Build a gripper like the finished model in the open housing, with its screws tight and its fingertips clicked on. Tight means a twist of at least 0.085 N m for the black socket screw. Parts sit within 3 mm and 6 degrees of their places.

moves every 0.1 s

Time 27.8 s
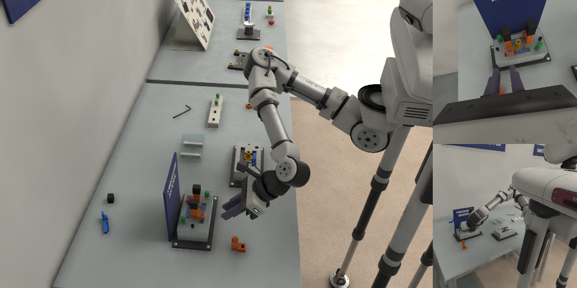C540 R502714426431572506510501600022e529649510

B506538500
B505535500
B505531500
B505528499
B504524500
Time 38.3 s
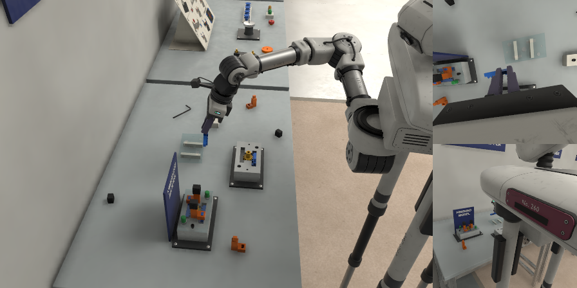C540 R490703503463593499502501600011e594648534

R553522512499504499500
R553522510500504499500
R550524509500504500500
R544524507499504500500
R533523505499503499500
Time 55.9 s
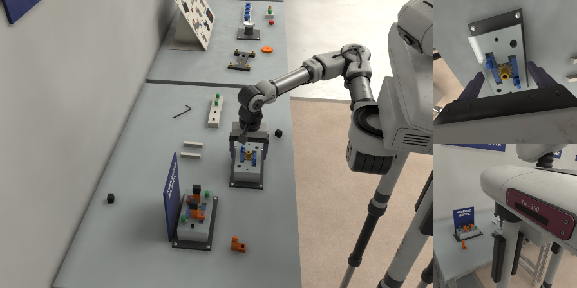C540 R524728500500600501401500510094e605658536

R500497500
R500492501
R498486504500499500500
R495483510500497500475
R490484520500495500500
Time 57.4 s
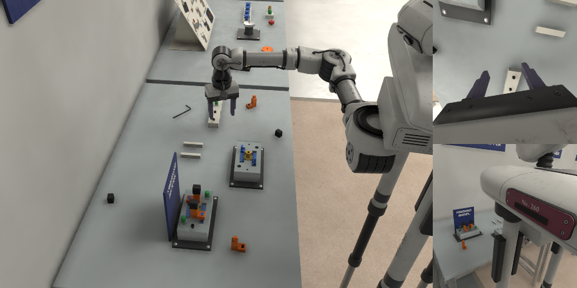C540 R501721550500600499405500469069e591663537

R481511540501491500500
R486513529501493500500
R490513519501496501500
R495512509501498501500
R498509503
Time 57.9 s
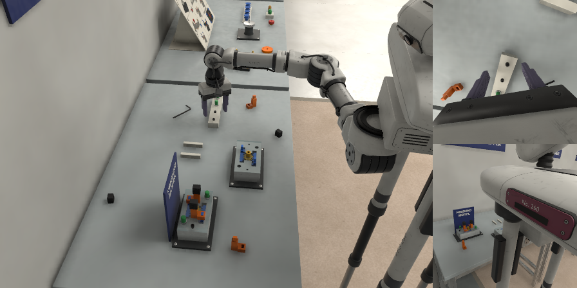C540 R496727561500600500408500461069e583667537

hold
R500501500500500500500
hold
hold
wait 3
R498502499500500500471
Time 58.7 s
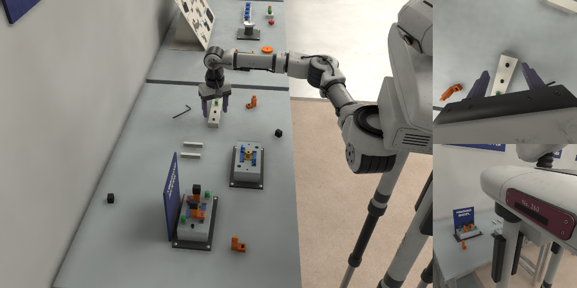C540 R496727561500600500408500461069e583668537

R497505498500500500460
R496509498500500500460
R497511498500500500460
R498512498500500500460
R500511499
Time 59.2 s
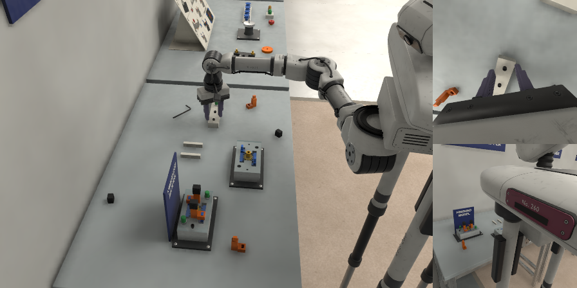C540 R494732560500600500408500461035e581670537

R500508500
R500505501
hold
R500501500
R500501500500500500476
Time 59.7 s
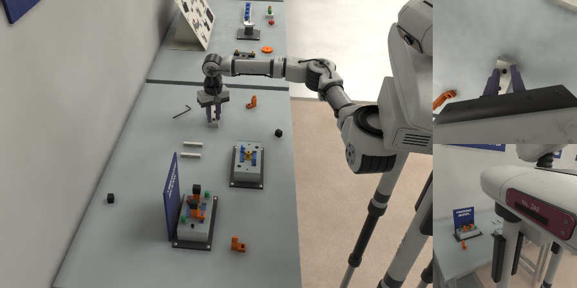C540 R494734560500600500408500461024e581671537

hold
hold
hold
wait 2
R500496500
R500490499
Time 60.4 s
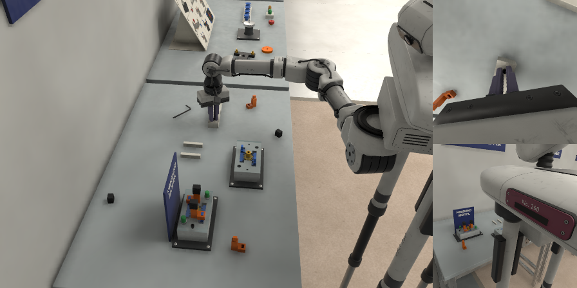C540 R494734560500600500408500461008e581671537

R501481497500499500500
R503476493500496500500
R506475484500492500500
R509477475500487500500
R513481466499483500500
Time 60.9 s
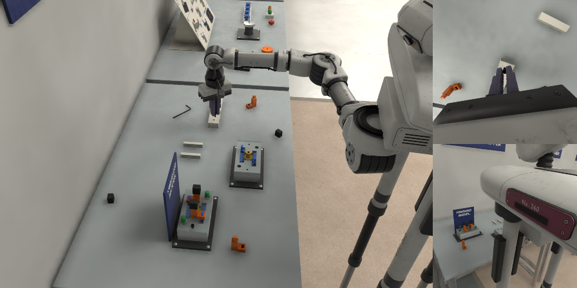C540 R496723554500600501412500452008e585665537

R515485461499481499500
R516488458499480499500
R515489458499479499500
R515490458499479500500
R516491458499479500500
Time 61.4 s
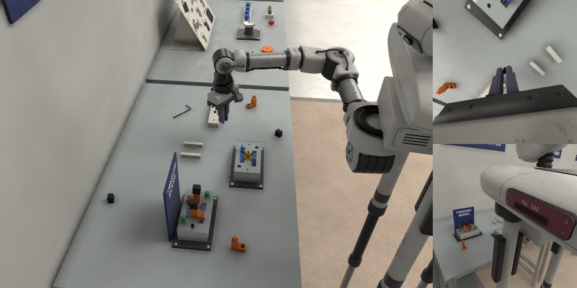C540 R503717535500600500432500427008e594661537

R516492457499479500500
R516493458499480499500
R515495458499480499500
R515497458499479499500
R515499458499479500500
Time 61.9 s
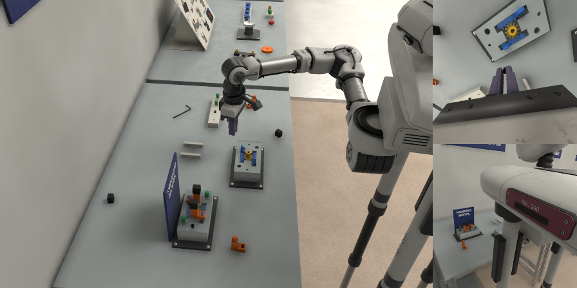C540 R512713512500600500466500406008e598659537

R516500458499479500500
R516500458499479500500
R515501459500480499500
R514505462500482499500
R512509467500484499500
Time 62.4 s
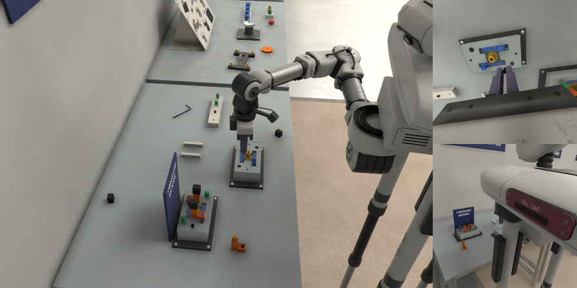C540 R520714491501600501500501400008e597660537

R508514477499489500500
R505517487499493500500
R502516495
R501511498
R500506500
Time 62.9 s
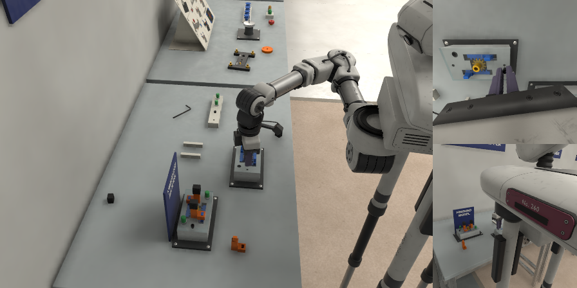C540 R522721484501600500512500401008e595664538

hold
hold
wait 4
R500501500
R500503500500500501500
R500504500
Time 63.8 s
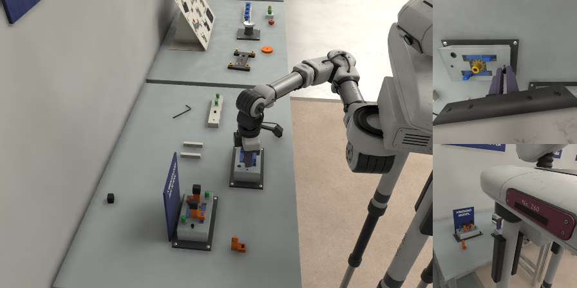C540 R522722484500600500512500401008e595664538

R500504501
R500504501
R500505500
R500505500
R500504500
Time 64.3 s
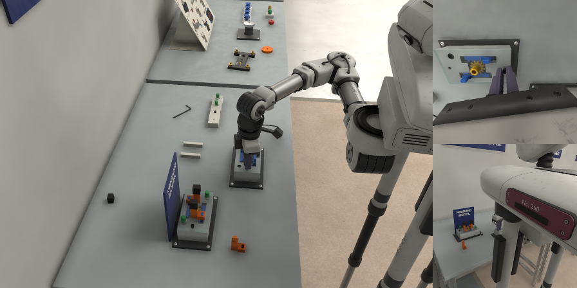C540 R522724485500600500512500401008e595666538

hold
R500501500
hold
hold
R500501500500522500500
R500501500501544500500
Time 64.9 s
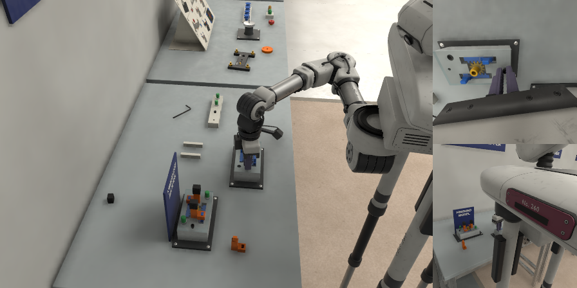C540 R522725485500600500510500401008e595665538

R500501500501555500500
R500501499500555500500
R500501499500556501500
R500501499500556501500
R500501499500556500500
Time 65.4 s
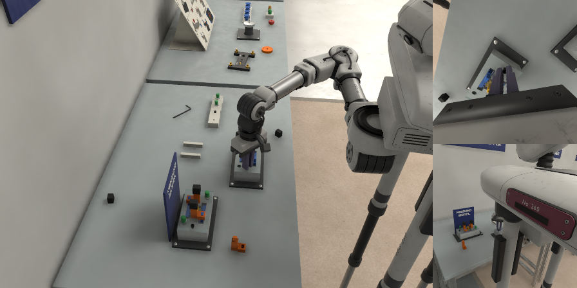C540 R522725485499600500419500441008e596659537

R500501499500556500500
R499501499500555500500e499491498
R499501499500555500500
R499501499500556501500
R499501499500556501500
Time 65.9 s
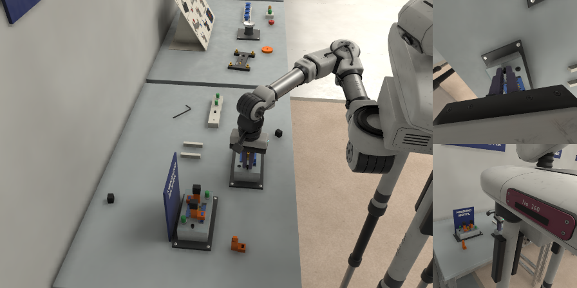C540 R522725485500600500406500534008e596654535

R499500500500556501500
R499500500500555500500
R499500500500555500500e499491497
R499501500500556501500e500504501
R498500500500556501500
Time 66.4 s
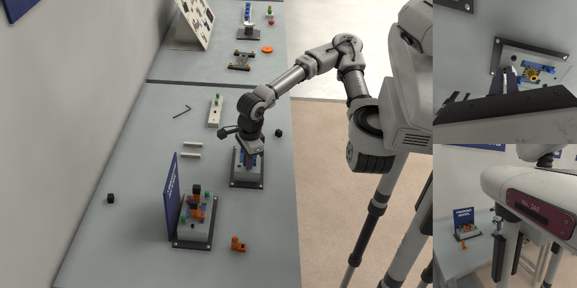C540 R522725485500600500475500597008e596649534

R498500500500556501500e499496498
R498500500501556500500e499501501
R499500500501556500500e500507503
R499500501500555501500
R499500501500555501500e501495498
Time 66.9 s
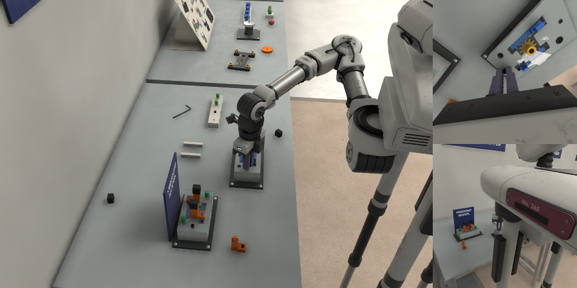C540 R522725484500600499566501575008e596650534

R499500501501556500500e499503501
R499500501501556500500
R499500501500556500500
R499500501500556501500e500487495
R499500501501556500500e498492497
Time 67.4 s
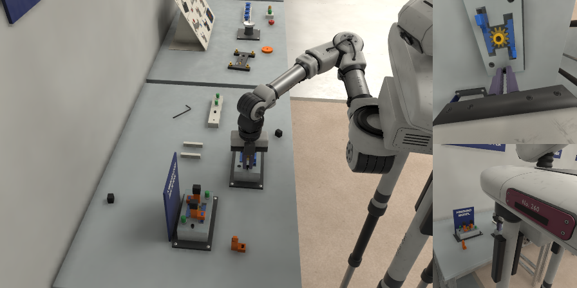C540 R522725484500600499599500487008e596647533

R499500501501552500514e499505502
R499500501501534500510
hold
hold
R499500501500500501500
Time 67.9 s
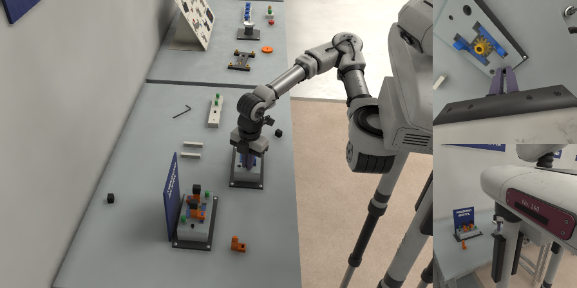C540 R522725484500600500581500441008e596648534

hold
hold
hold
hold
hold
R500502500
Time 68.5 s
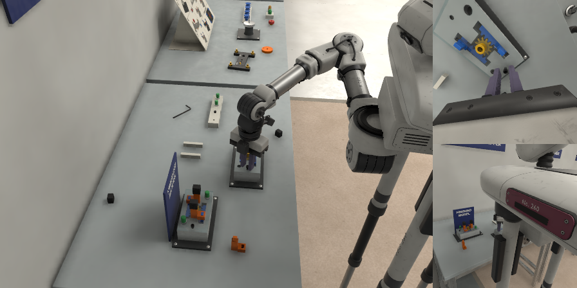C540 R522725485499600500581501441018e596648534

R500503500500496499500
R500502500500477499500
R500501500500456499500
R500500500500443500500e500517505
R500500499500441500500
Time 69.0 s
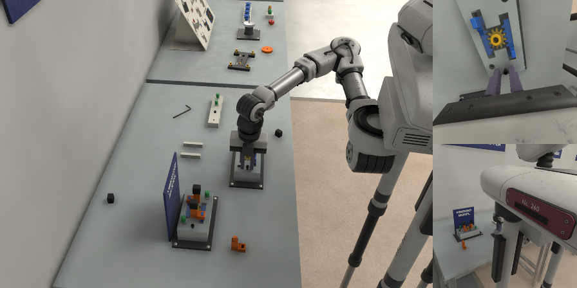C540 R522726485500600500600500498018e595652535

R500500500500441500500
R500500500500441500500
R500500500499441499500e500516504
R501500500499441499500
R500501500500440500500
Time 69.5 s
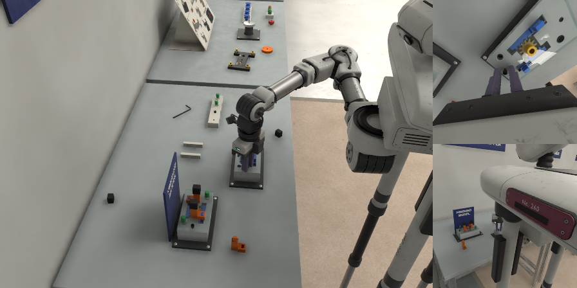C540 R522726485500600500553500585018e595660537

R500500500500440500500
R500500499500441500500
R500500500499441500500
R500501500499441500500
R500500500499441500500e499512501
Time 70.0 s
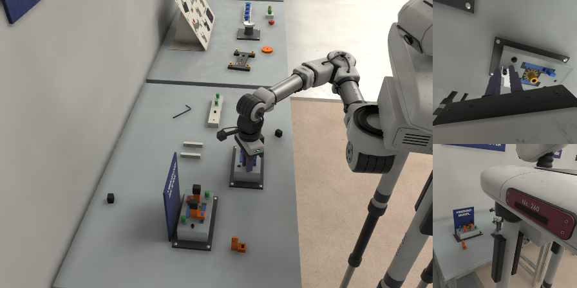C540 R522726485500600500463500593018e595665538

R500500500500441500500
R500500500500441500500
R500500500500441500500
R500500499500440499500e498512502
R500500500499440499500
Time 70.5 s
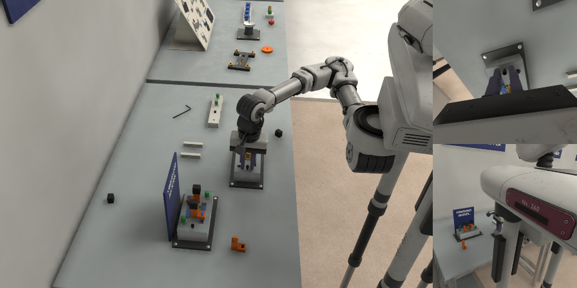C540 R522726484500600500400500505018e594670538

R500500500499441499500
R500500500499441500500
R500500500500441500500
R500500500500441500500
R500500500500441500500
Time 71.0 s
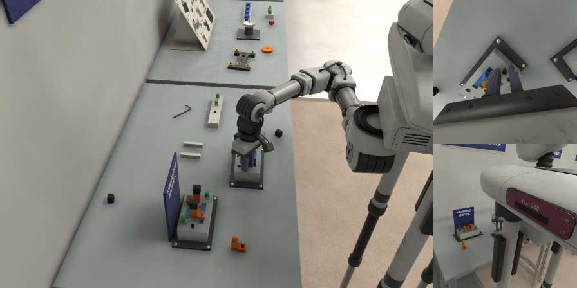C540 R522726485500600500436500423018e594674538

R500500500499440500500
R500500500499440500500
R500501500499441500500e498511499
R500501500500445500500
R500500500500464500500
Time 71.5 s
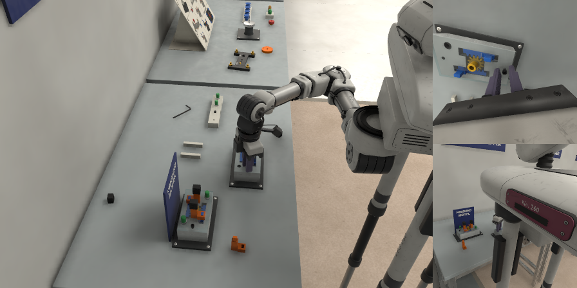C540 R522726485500600500539500408018e594678538

R500500500500485500500
hold
R500500500500500500482
hold
hold
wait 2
